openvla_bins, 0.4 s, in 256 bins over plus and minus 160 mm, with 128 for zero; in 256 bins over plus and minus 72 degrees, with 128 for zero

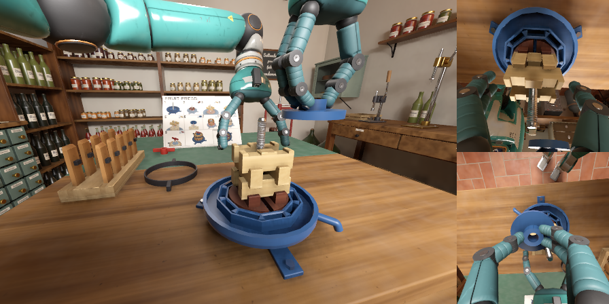R 116 -75 226, 1 95 30, -98 7 -20, 23, tips 0 -22 145, 12 17 146, -12 20 147. L 54 -24 347, 7 99 -8, 98 -5 21, 120, tips 0 69 146, 12 -68 147, -12 -68 147. Base. Head 24 17. Camera 243, 0 -96 -30

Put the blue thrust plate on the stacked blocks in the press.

109 110 152 128 128 128 16 128 128 128 128 128 128 128 128 128 82 101 140 146 77 122 243 128 128 128 128 128 128 128 128 128 128 128 128 128 128
